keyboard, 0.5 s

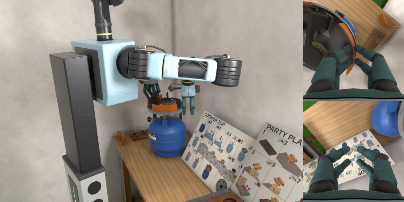R 149 425 1132, 0 100 6, 10 -6 99, 15, tips 19 -16 131, 19 15 131, -19 15 131, -19 -15 131. L -20 446 1448, 3 100 -1, -76 3 65, 2, tips 19 9 130, 19 -9 131, -19 -8 131, -19 10 131. Base. Camera 1466, -2 31 95, 100 5 0

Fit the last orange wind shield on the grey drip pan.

L> a28 r24 w13 q7 z13 thumb 0 4 0 index 0 -5 0 middle 0 -5 0 ring 0 3 0
